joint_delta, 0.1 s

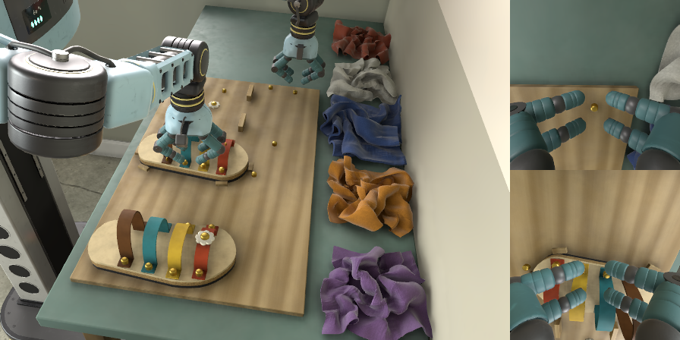R joints 91 29 -110 113 -97 72 79, 378 -64 65, 0 -1 -100, -99 -11 0, 20, tips 19 -18 109, 19 18 109, -19 18 109, -19 -18 109. L joints 81 43 -101 68 -90 71 25, 562 309 34, 0 0 -100, 100 0 0, 20, tips 18 18 109, 19 -18 109, -19 -18 109, -19 18 109. Torso joints 704. Base. Camera 569 -697 663, -7 72 -69, 99 14 4

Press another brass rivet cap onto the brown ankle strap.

R510473527403551514255501t500500500i500500500m500500500r500500500 L500500500500500500500501t500500500i500500500m500500500r500500500 B500500500
